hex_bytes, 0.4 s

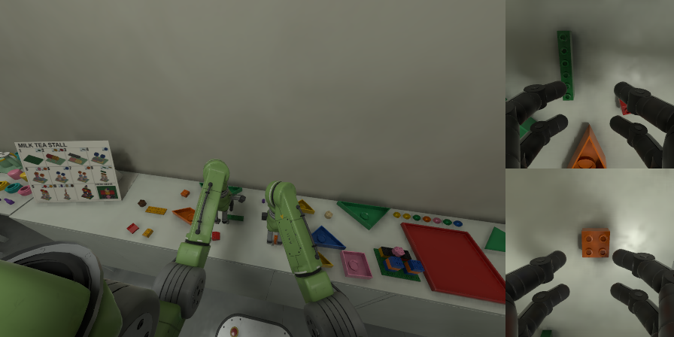R 85 665 315, 0 100 0, -10 0 -100, 42, tips 18 -29 147, 18 29 147, -18 28 146, -18 -29 146. L -116 636 381, 0 100 0, -16 0 -99, 43, tips 19 30 146, 18 -30 146, -18 -29 146, -18 29 146. Base. Camera 722, 0 70 72, 100 0 0

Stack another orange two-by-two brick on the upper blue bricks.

82E8599157FD800841A9B800800800800800800800800800800800800800800800800800800A8A800800800800800800800800800800800800800800800
